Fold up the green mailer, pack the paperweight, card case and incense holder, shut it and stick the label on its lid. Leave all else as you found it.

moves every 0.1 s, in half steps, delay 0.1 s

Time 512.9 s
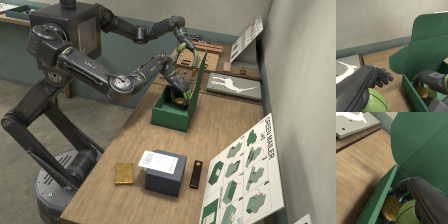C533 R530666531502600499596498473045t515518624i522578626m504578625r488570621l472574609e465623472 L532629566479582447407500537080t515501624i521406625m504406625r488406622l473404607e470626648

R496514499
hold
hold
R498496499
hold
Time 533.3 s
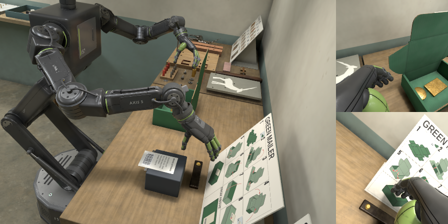C533 R539647424501600500597499477084t515497625i521596625m504597625r488597622l473597606e439611428 L532629566479582447407500537080t515501624i521406625m504406625r488406622l473404607e470626648

R495524504t500501500i500497500m500497500r500498500l500498501
R491550508501500498500t500511500i500489500m500488500r500489500l500490503e487520498
R490560507i500495500r500489500e487520498
R495560504i500495500m500495500r500496500l500497501
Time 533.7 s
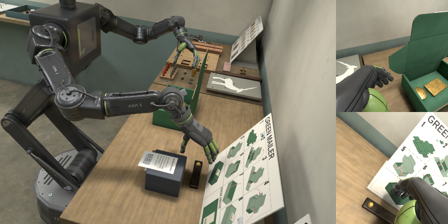C533 R538653425501600500597498477076t515501625i521591625m504592625r488593622l473593608e438613427 L532629566479582447407500537080t515501624i521406625m504406625r488406622l473404607e470626648

R498556499i500497500m500498500r500497500l500499500
R500550500i500497500r500498500
R502532501t501509500i500494500m500496500
R499518502t500502500i500498500m500499500
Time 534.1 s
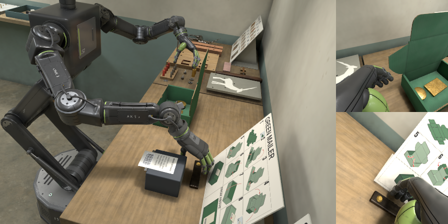C533 R538667425501600500597499477061t515509625i521585625m504585625r488586622l473587609e437619429 L532629566479582447407500537080t515501624i521406625m504406625r488406622l473404607e470626648

R498510499t500498500i500501500
R498510499i500502500
R499506502
hold
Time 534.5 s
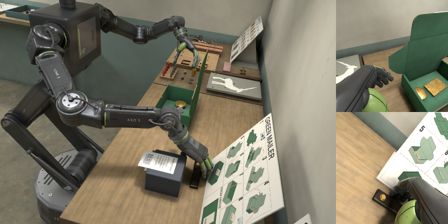C533 R539668425502600500597498477059t515510625i521584625m504584625r488585622l473587609e438619429 L531629566479582447407500537080t515501624i521406625m504406625r488406622l473404607e470626648

R497506500
Rt500497499
Rt500503500i500495500m500495500r500495500l500494500
Rt500504500
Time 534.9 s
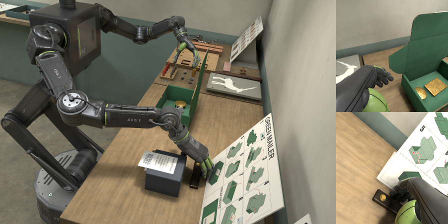C533 R539669425502600500597498477058t515510624i521583625m505583625r488584622l473585609e438619430 L532629566479582447407500537080t515501624i521406625m504406625r488406622l473404607e470626648

Rt500505500i500495500m499495500r500495500l500495500
Rt500505500i500495500m499500500r500495500l500495500
Ri500495500m500501500r500495500l500494500
Rt500505500i500495500r500495500l500495500
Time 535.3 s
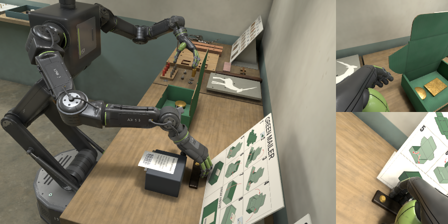C533 R538669425501600500597499477053t515511624i521578625m504580625r488578622l473578609e438619430 L531629566479582447407500537080t515501624i521406625m504406625r488406622l473404607e470626648

Ri500495500r500495500l500495500
Rt500501500i500495500r500500499l500495500
Ri500495500r500501500l500495500
Ri500497500l500495500
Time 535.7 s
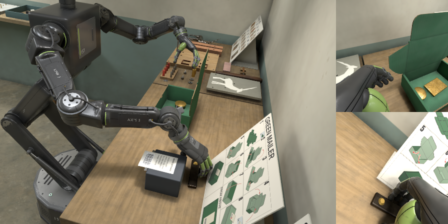C533 R539669425501600500597499477050t515511624i521571626m504581625r488575621l473571609e438619430 L531629566479582447407500537080t515501624i521406625m504406625r488406622l473404607e470626648

Rt500509500i500497499m500498500r500499500l500502500
Rt501519498i500492498m500495499r500498499
Rt502529495i500488497m500493499r500496499
Rt502525495m500495499
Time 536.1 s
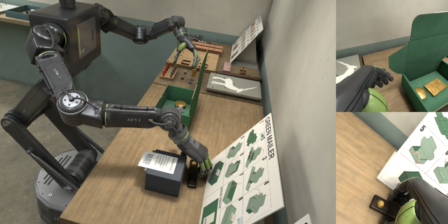C533 R538669425501600500597499477036t515521624i521566624m504577625r488574621l473572609e438619430 L531629566479582447407500537080t515501624i521406625m504406625r488406622l473404607e470626648

Rt502520495i499488497m500492499l500495500
Ri499485496m500493499r500498500l500494500
Rm500494499
R498498499t502520494i499483495m500496499r500498500l500496500
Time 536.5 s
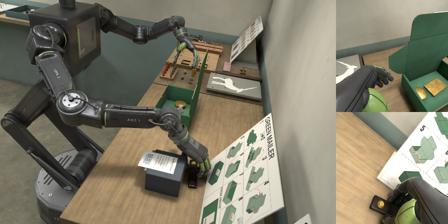C533 R539669425502600500597498477026t515526623i521565625m504569624r488571621l473568609e438619430 L531629566479582447407500537080t515501624i521406625m504406625r488406622l473404607e470626648

Rt502521494m500496500r500498500
Ri499483495l500498500
hold
R497500500
hold
R494504501
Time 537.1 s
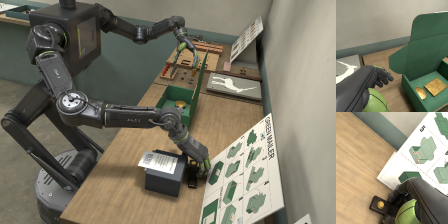C533 R539669425502600500597498477025t515526624i521564625m504568624r488570621l473564609e438619429 L532629566479582447407500537080t515501624i521406625m504406625r488406622l473404607e470626648

R494506501
hold
hold
R494474501
R494438501
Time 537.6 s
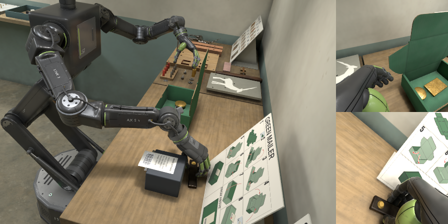C533 R538668425502600500597498477025t515526624i521565625m504568625r488570621l473564609e437619429 L532629566479582447407500537080t515501624i521406625m504406625r488406622l473404607e470626648

R498404499r500498500
R495396504
R481408519500492500500
R464430533499482502500t503521494i500482494r500498500
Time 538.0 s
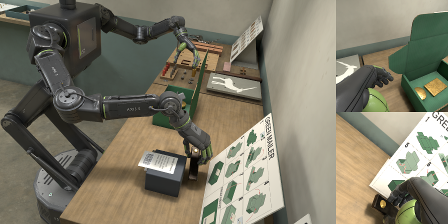C533 R537650426502600500597498478025t514526623i521565626m504567624r488568621l473564609e436612426 L532629566479582447407500537080t515501624i521406625m504406625r488406622l473404607e470626648

R445452549499470502500
R429466562500464500500e448490469
R423476568500462500500t506520494r500498500
R424478570502460501500
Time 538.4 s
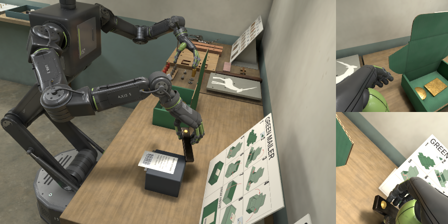C533 R525640437502600499600498500024t513527623i523565626m504567624r488567621l473564609e426610420 L532629566479582447407500537080t515501624i521406625m504406625r488406622l473404607e470626648

R424476570502460501500
R429476570502462501500i498481493m500499499r500498500
R453480577502472501500
R479486586502482501500
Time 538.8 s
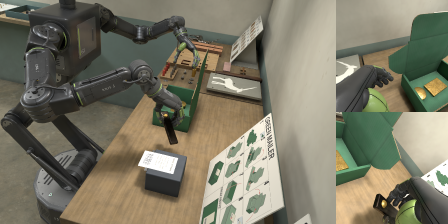C533 R511636451502600500597498526024t515527624i523565626m504566624r488565621l473564609e419609417 L531629566479582447407500537080t515501624i521406625m504406625r488406622l473404607e470626648

R503492597502490501500r500498500
R519494599
R525494601e572508538
R524494599r500498500e572500540
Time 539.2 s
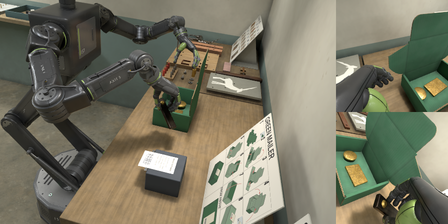C533 R511635474501600501594499534024t515527624i522565626m504566624r488562621l473564609e432611423 L532629566479582447407500537080t515501624i521406625m504406625r488406622l473404607e470626648

R523494601e572504548
R523496601
R524496599t505521493i498480493r500498499
R523496597
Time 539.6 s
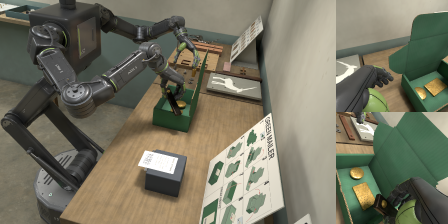C533 R517635493501600501594499534024t515527624i522565626m504566624r488560621l473564609e444612432 L532629566479582447407500537080t515501624i521406625m504406625r488406622l473404607e470626648

R519506589
R516520576
R511544550
R505564524t504520494m500500501
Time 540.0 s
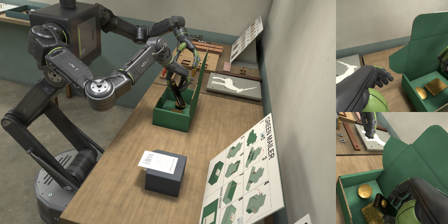C533 R522638515501600501594499534024t516527623i523566626m504566623r488559620l473564609e457615447 L532629567479582447407500537080t515501624i521406625m504406625r488406622l473404607e470626648

R500576507
R497578500t504519495m500498500e483536500
R497574498e484530498
R497564498
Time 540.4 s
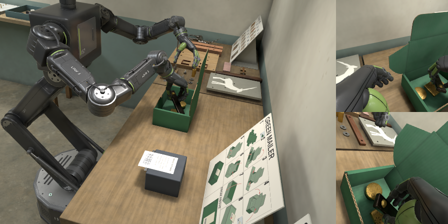C533 R523655517501600501594499534024t516527624i523565626m504566624r488559620l473564609e454623447 L532629566479582447407500537080t515501624i521406625m504406625r488406622l473404607e470626648

R497548498t504521493m500499499
R498532499
R497520498t499512496i499495500m500496500l500495500
hold
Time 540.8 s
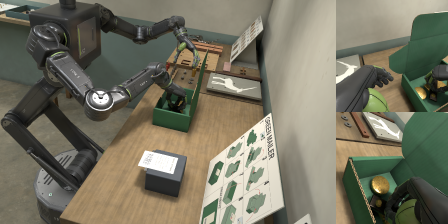C533 R523663517503600501594497534002t519540620i521551621m504564622r488559620l473564609e452626448 L531629567479582447407500537080t515501624i521406625m504406625r488406622l473404607e470626648

Rm500497501l500496500
Rt500513495i500493498m500496500l500496500
R495514496t500513495 L500498497499500502500
R495490496t499505498i500501500m500503501r500504501l499503501 L495494494488494506500
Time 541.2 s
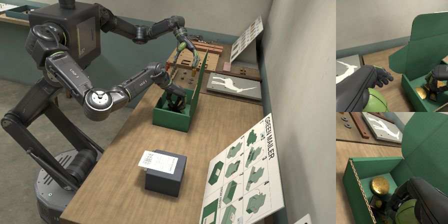C533 R523663517503600501594497534000t518541621i521550623m504559623r488559620l472558609e452626448 L531629566479582446407500537080t515501624i521406625m504406625r488406622l473404607e470627647

R495458496t498489502i501516502m500512502r500511502l499510501 L490490493480488510500
R496416499t498477503i500520502m500515502r500513501l501516501 L486488492476486512500
R490394500t499477503i500519501m500514501r500511500l500514500 L484486491475486514500
R490392500i500513501r500509500l501509499 L484488491475486514500
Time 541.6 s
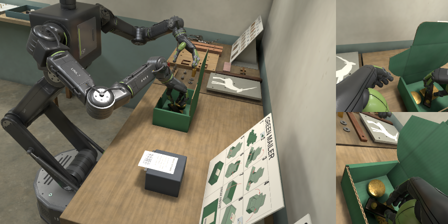C533 R523654516501600501594498534020t515531623i521564625m504569625r488569622l472568610e454622447 L530627565478573435405498530080t515501624i521406625m504406625r488406622l473404607e467629649

R493394500500502500500i500507500r500505500l500507499e523442502 L485488489475486514500
R495394496498512499500 L487490491475486514500
R496396492500524497500 L488488489473488513500
R495398489501532496500 L485490489473488513500
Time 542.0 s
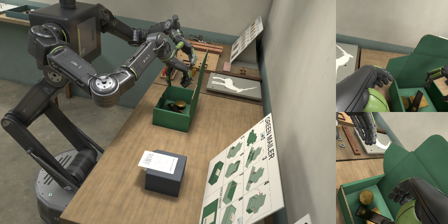C533 R522631516502600500595498530045t515517624i521576625m504577625r488577622l472579609e459610448 L528624562478556420403492521080t515501624i521406625m504406625r488406622l473404607e462632650

R497398488501536496500 L485490484475486514500
R495398489499536494500 L486488455475480511500
R498402489499536494500 L485486422474474505500
R516410492500534493500 L483486408474474505500
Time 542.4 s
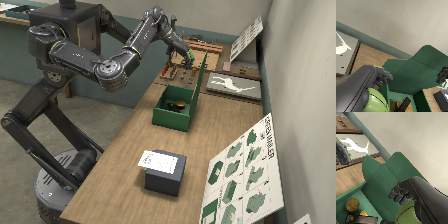C533 R521606514507600500600493501045t515517624i521577625m504577625r488577622l472579609e465594453 L525621554486534407402485509080t515501624i521406625m504406625r488406622l473404607e459641646

R539422494500532493500e514426535 L484486407474476505500
R562442496498528493500e508420536 L491488407480482503500
R581464495498522493500e504430535 L499490407489488502500
R583494489499512494500e506468529 L506492408
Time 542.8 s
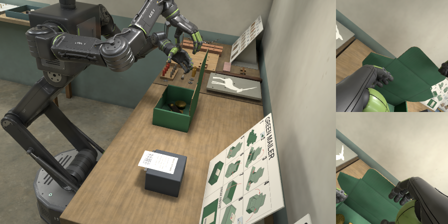C533 R530592513511599497597489480045t515517624i521577625m504577625r488577622l472579609e467581459 L523618536499519402401483498080t515501624i521406625m504406625r488406622l473404607e460651631

R572518483e509502522 L509492410
R539544487e504528501 L514496421
R509556494e503538490 L518496439
R496538499e498526486 L521496454
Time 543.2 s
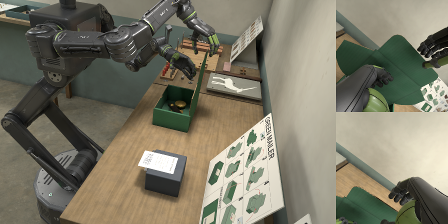C533 R545595511512599496596487475045t515517624i521577625m504577625r488577622l472580609e468579464 L526617517501517401402483496080t515501624i521406625m504406625r488406622l473404607e466654612

R492512504 L523498465
R478498506 L514498481
R464496508
R456498510
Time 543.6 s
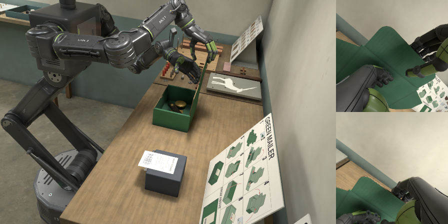C533 R542600511513599496596486475046t515517624i521577625m504578625r488578622l472580609e468582461 L531616509501517401402483496079t515501624i521406625m504407625r488406622l473404607e470653605

R452500512m500499500 L500500500
R452508512m500498500 L501506498m501495500
R455516511i500497500m500497500 L503514500i500497500m501493500
R457524511i499496500m500496499 L502524501
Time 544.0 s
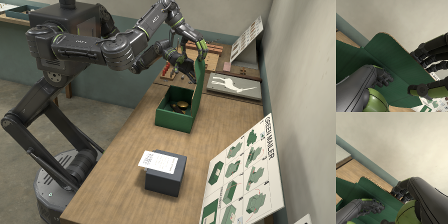C533 R532601513514599496596486475048t515517624i521580625m504580626r488579622l472580609e467584458 L530617509502517401402483495076t515501624i521410626m504410626r488406622l473404607e469654605

R463530510501500506500i499495500m500495499r500498500 L503534502i500494499m500492499
R471536509501500508500i500494500m500494499r500498500 L502540507i500493499m500492499
R479542505502500511500 L502544511i500492499
R488544503503498510500i500496500m500494500 L500544520i500493499m499493499
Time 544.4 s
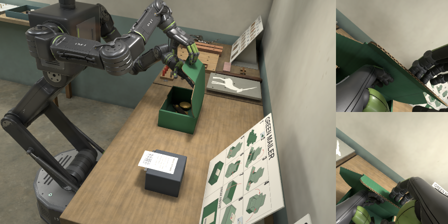C533 R526607515511599497596488475045t515517624i521576626m504578625r488577622l472580609e466588457 L530624510502517401402483495079t515501624i521408626m505406625r488406622l473404607e465656607

R494544501501500508500r500501500 L496542529i500494499
R500542500501500506500e500518497 L492534534m499500500
R504536498i500503500m500502500e500514497 L491526533i500501500m500504501
R503522500i500505500m500504500e500508497 L493514520i500503501m500505501
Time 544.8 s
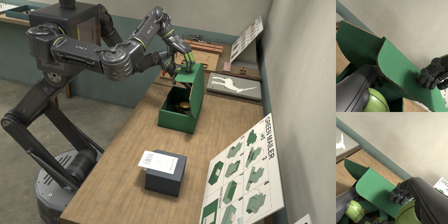C533 R525614516507600498597492475040t515517624i521571625m504573625r488577622l472580609e466591456 L530632515502517401402483495085t515501624i521402625m504401625r488406622l473404607e461658612

Ri500506500 Li500503501
Ri501505501 Li500502500
Ri501504501
Ri501504501
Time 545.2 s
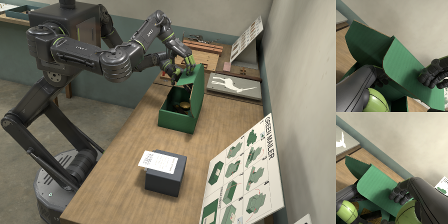C533 R525617515507600498597492475044t515517624i521575625m504577625r488578622l472580609e466592456 L529634517501517401402483496081t515501624i521406625m504406626r488406622l473404607e459658615

L499498502
hold
hold
R502468497t500501500i501500500r500497500l500497500 L506492529507510500500t500491500i500510500m500508500r500507500l500514503
